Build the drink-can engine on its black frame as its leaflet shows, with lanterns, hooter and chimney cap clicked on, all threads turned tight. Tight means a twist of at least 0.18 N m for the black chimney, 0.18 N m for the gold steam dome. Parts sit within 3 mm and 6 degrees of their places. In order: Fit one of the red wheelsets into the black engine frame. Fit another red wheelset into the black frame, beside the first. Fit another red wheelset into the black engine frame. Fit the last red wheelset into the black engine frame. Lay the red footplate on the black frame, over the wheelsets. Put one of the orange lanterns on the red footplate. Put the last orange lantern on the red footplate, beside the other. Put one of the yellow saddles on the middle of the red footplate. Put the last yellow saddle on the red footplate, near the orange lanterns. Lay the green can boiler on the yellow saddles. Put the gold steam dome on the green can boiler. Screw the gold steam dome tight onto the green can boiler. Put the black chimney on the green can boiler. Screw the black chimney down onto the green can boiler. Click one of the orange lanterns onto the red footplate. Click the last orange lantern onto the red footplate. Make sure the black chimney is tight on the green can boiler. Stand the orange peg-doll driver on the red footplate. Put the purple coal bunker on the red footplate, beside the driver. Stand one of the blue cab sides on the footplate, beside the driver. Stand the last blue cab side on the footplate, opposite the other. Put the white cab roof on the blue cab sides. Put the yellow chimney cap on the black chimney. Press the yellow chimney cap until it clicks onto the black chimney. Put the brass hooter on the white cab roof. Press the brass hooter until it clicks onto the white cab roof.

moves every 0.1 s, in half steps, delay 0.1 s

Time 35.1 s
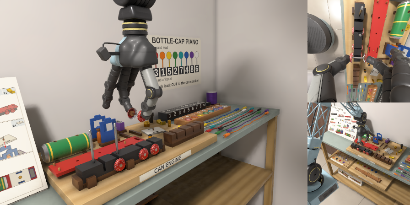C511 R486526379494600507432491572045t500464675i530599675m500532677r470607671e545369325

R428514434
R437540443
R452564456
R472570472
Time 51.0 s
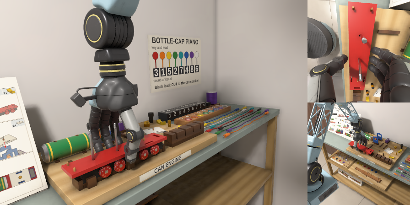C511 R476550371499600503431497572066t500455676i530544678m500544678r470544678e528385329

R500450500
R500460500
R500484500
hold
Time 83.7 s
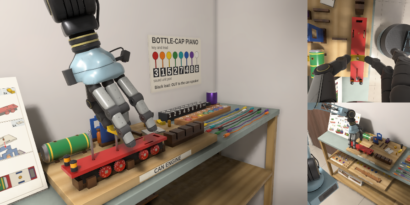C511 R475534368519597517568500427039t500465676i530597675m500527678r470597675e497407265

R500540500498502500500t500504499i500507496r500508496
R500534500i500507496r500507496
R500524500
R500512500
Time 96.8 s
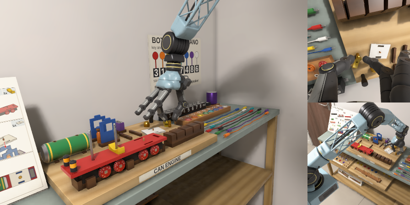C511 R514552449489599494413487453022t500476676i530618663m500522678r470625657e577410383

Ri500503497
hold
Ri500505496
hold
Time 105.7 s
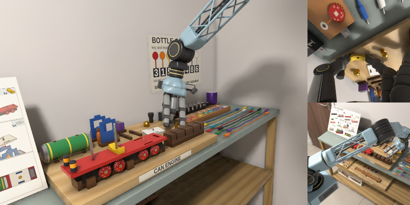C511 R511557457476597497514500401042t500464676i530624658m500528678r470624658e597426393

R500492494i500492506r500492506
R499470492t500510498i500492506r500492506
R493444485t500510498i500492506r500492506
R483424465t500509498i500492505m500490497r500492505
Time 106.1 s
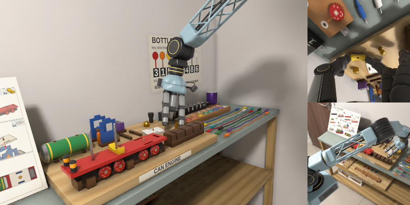C511 R511553456476597496514500401039t500465676i530614666m500528678r470614666e598424392

R473424442i500492505m500489497r500492505
R464432425498500498500i500492505r500492505
R459446413i500492505r500492505e475428460
R454456407
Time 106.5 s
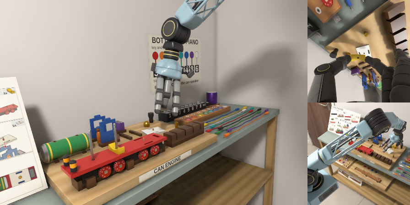C511 R504538442476597496513499401039t500466676i530604672m500528678r470604672e597409386

R454462403500496500500
R454468403500492500500
R452474404498488498500
R452478402498484498500
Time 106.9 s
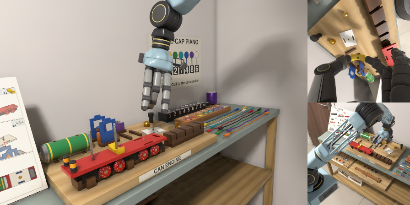C511 R495531422476597496517500401039t500466676i530600675m500528678r470599675e591396377

R450480400498480498500
R452482400500478500500
R452486400500476500500
R452488402498474500500
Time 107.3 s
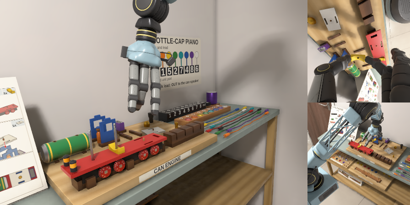C511 R484527400478597493531500405039t500466676i530600675m500528678r470599675e585389371

R452490402498472498500
R452492400498470498500
R450494400498470500500
R450496400498468502500
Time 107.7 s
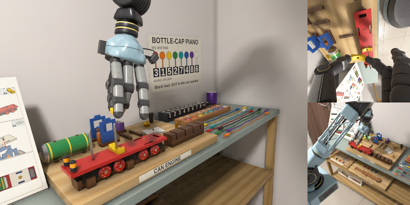C511 R474525378481597488550499414039t500466676i530600675m500528678r470599675e578387367

R456502409498470502500
R464506423498472502500
R474506448498480500500
R488502477
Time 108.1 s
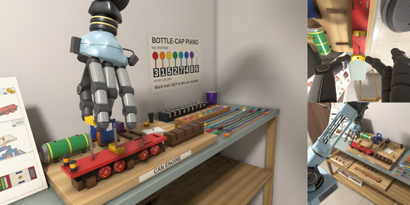C511 R465526360483597483568499426039t500466676i530600675m500528678r470599675e570388366

hold
hold
hold
R500508502502502504500
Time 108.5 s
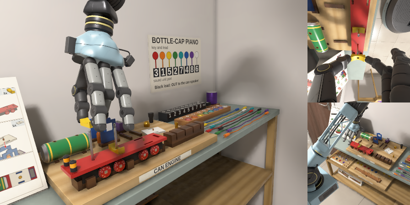C511 R465526359484597482569498428039t500466676i530600675m500528678r470599675e568389366

R500514502502504506500
R502510502502504504500
hold
hold
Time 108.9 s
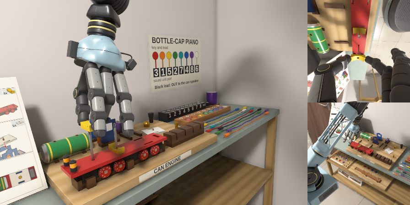C511 R465528359481597484567501426039t500466676i530600675m500528678r470599675e568389366

hold
R500502500
R500504500
R500506500
R500506500
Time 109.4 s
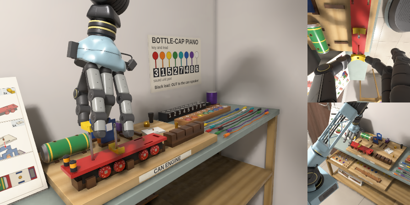C511 R465528359481597484567501426039t500466676i530600675m500528678r470599675e568389366

R500510500
R500512500
R500508500
hold
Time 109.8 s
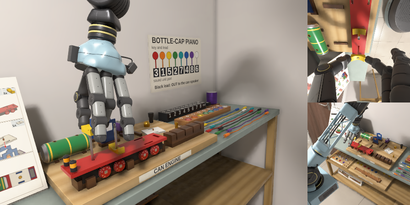C511 R465530359481597484567501426039t500466676i530600675m500528678r470599675e567390366

hold
hold
R500518500
R500538500
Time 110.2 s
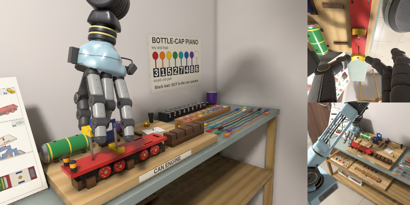C511 R465531359481597484567501426039t500466676i530600675m500528678r470599675e567390366

R500548500
R500544500
R500540498
R500538500
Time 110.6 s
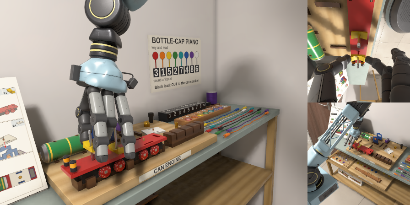C511 R464540359481597484567501426039t500466676i530600675m500528678r470599675e564395369

R500528500
R500516498
hold
R500502500
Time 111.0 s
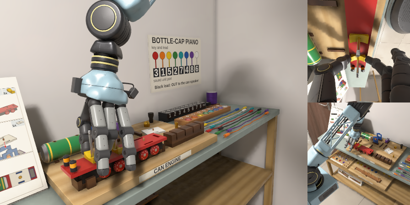C511 R464545359481597484567501426039t500466676i530600675m500528678r470599675e561398370

hold
hold
Rt500504499m500494499
Rt500499500m500499500
Rm500501500
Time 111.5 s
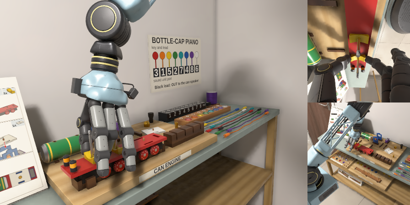C511 R464546359481597484567501426039t500466676i530600675m500528678r470599675e561398370

hold
Rt500499500m500501500
Rm500501500
Rt500495500i500502499m500505500r500502499
Rt500493500i500513492m500509500r500513492
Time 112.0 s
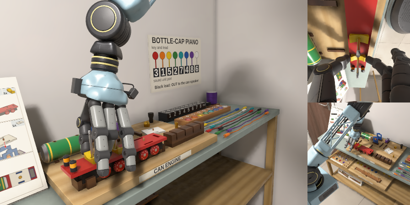C511 R464546359481597484567501426043t500464676i530600675m500530678r470599675e561398370

Rt500495500i500518488r500519488
Rt500498500i500518488r500518487
Ri500512490r500511491
Ri500507494r500508494
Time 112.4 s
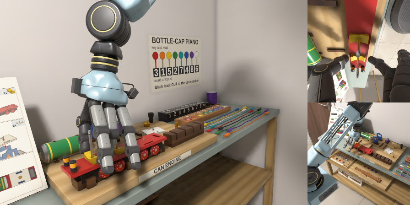C511 R464546359481597484567501426057t500458676i530616664m500538678r470616664e561398370

R500484500i500505496r500505496
R502456500i500505496
R502450500i500504496r500501499
R500472500
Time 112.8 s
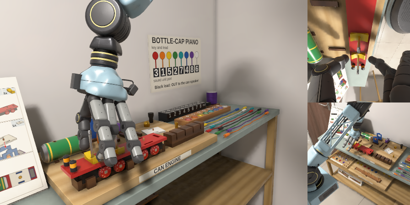C511 R464542359481597484567501426057t500459676i530623659m500539678r470624657e563396369

Ri500502498
Ri500503497r500501499
hold
R498480504t500498500i500505496m500503500
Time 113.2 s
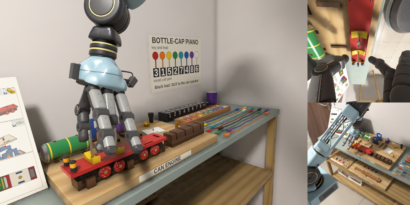C511 R464538359481597484567501426057t500459676i530621660m500539678r470624657e564394368

R491448511i500503497
R476428526i500504497m500502500
R460432545
R445460565502500496500t500499500
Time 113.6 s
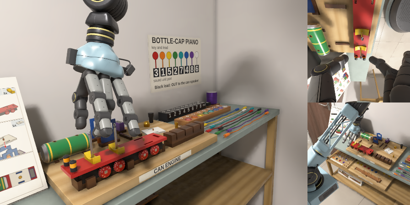C511 R462529362481597485567502426061t500457676i530624657m500541678r470624657e567391367

R436492573505500492500
R434520572511498487500
R435542570517498485500
R439554567519498482500
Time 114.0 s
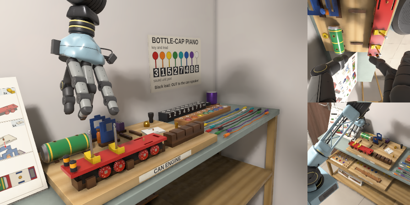C511 R450525376487598488568500426061t500457676i530624658m500541678r470624657e558399369

R441560563519498482500
R446560557515500487500
R458554548509500493500
R475538532
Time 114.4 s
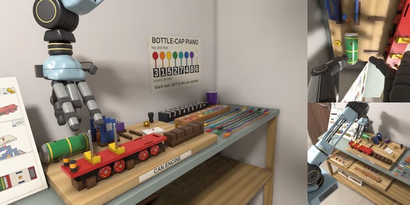C511 R437537390499600498569499427061t500457676i530624658m500541678r470624657e538415367

R489518515
R496504502504500502500
R500500500
hold
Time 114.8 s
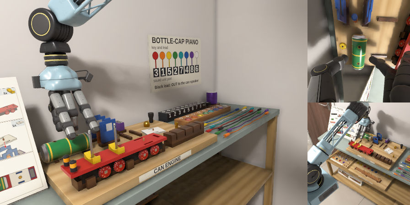C511 R434541394499600500569500427061t500457676i530624658m500541678r470624657e534421366

R500510502
R500526500502500500500
R498542498
R498546498
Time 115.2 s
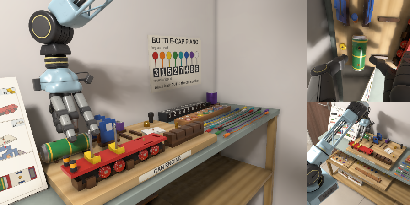C511 R434544394499600501569501428061t500457676i530624658m500541678r470624657e533422366

R500542500
R502530502
R500518500
hold
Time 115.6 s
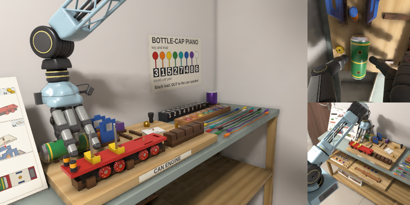C511 R434553394500600501569501428061t500457676i530624658m500541678r470624657e531427367

R500502500
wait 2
Rt500504500m500497500
Rt500505500m500495500
Rt500505500
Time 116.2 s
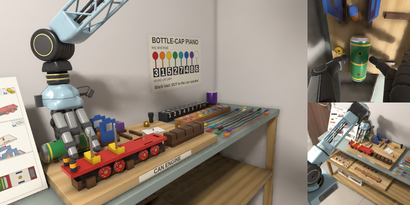C511 R433554394499600501569501428061t500457676i530624658m500541678r470624657e531427367

Rt500505500m500495500
Rt500505500m500495500
Rt500505500m500499500
Rt500510497i500499501m500484496r500497503
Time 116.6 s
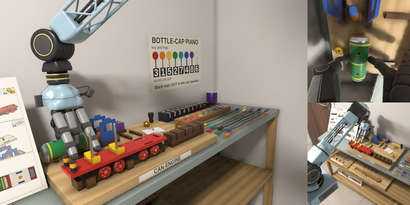C511 R433554394499600501569501428051t500462676i530624658m500536678r470624657e531427367

Rt500520494i500495504m500468489r500493506
Rt500526491i500491507m500458483r500493506
Rt500524492i500492506m500461485r500492506
R502488500t500525492i500492506r500492506
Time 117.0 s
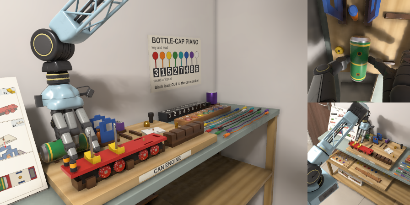C511 R433554394499600501569501428047t500465675i530619662m500535678r470619662e531427367

R502468500t500523493i500492505m500463487r500492506
R504446496i500492505m500464487r500492505
R509428489t500522493i500492505r500492505
R522418480i500492505m500465488r500492505
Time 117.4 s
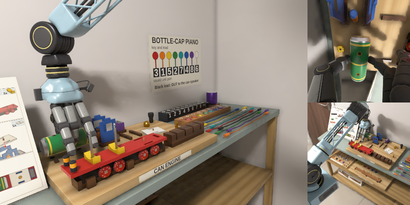C511 R434548394499600502569502428047t500465675i530609669m500535678r470610669e533423366

R538418469i500492505r500492505
R551426458i500493504r500494503
R560436449t500521494r500497501
R568450442
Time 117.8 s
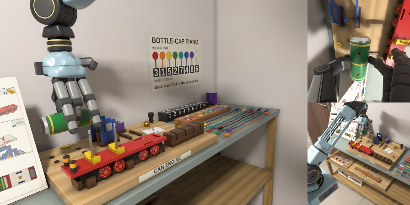C511 R441531387499600502569502427047t500465675i530600675m500535678r470600674e541406363

R575462440r500497501
R577474437
R577482435i500499500r500496502
R569494440
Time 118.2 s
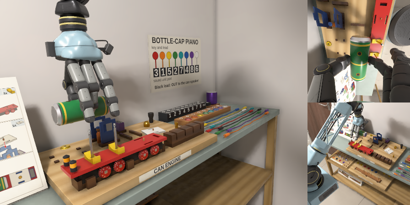C511 R457523375499600502569503427047t500465675i530598676m500535678r470597675e552389358

R558504451
R540508469i500498501m500466488
R519506486
R504502498498500498500
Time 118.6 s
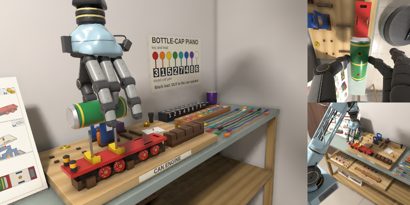C511 R469523365499600502569502427047t500465675i530596676m500535678r470595677e559381353

hold
hold
R498504500502500502500
R498508500
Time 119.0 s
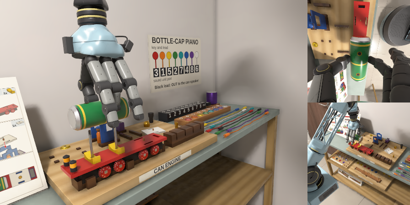C511 R470523364500600501569501427047t500465675i530595677m500535678r470595677e559381353

R498506500502500502500
hold
hold
R500502500
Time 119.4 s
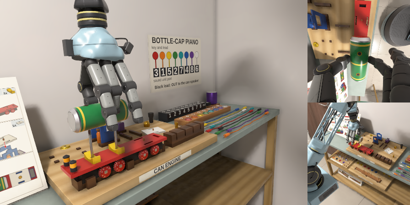C511 R469524364498600503569503427047t500465675i530595677m500535678r470595677e559381353

R502504500
R502504500
R500506500
R500510500
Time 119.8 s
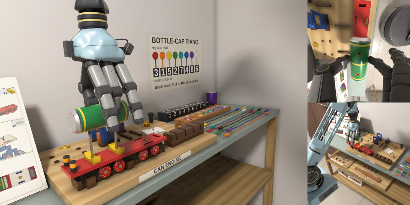C511 R469525364498600503569503427047t500465675i530595677m500535678r470595677e558381353

R500512502
hold
R500502500
hold
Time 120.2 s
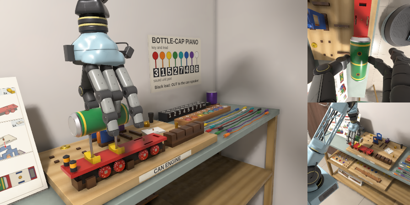C511 R469527365498600503569503427047t500465675i530595677m500535678r470595677e558382354

hold
R502518500
R502536500
R500544500
R500540500
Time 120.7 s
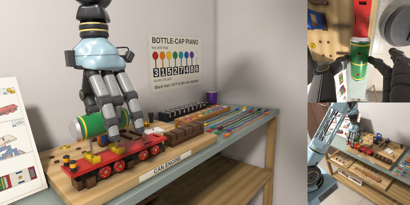C511 R469531365498600503569503427047t500465675i530595677m500535678r470595677e556384355

R500536498
R502532500
R500524500
R500516500
